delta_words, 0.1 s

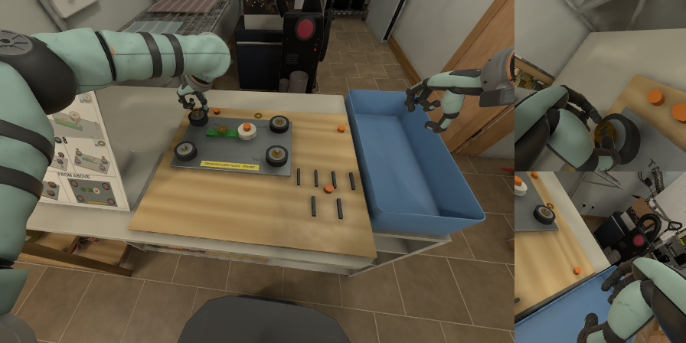R 302 262 297, 0 100 0, -22 0 98, 22, tips 13 16 90, 14 63 91, 5 37 62. L -194 373 482, 0 100 0, 96 0 -30, 11, tips 15 -22 91, 15 -55 92, 5 -37 55. Base. Head 7 42. Camera 446, -2 82 57, 100 3 0

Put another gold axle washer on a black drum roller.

R right 0 tipaway 0 close 1t500500500i500500500m500500500 L down 5 near 1 close 11t500496499i500504499m500500500 B500500500
